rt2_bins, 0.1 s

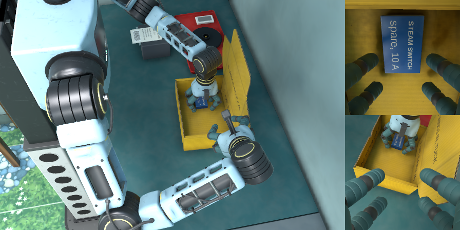R 410 -196 231, 4 77 -64, 95 18 26, 37, tips 19 -26 131, 19 26 131, -19 26 131, -19 -26 131. L 403 36 30, 0 0 -100, 100 -5 0, 50, tips 19 33 131, 19 -33 131, -19 -31 131, -19 31 131. Base. Camera 195 -658 1022, 8 55 -83, 99 -16 -1

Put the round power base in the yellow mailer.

0 128 128 128 128 128 128 171 128 128 128 128 128 128 128 128 128 128 128 128 128 130 147 128 128 130 145 128 128 128 128 128 128 128 128 128 128 128 128 128 128 128
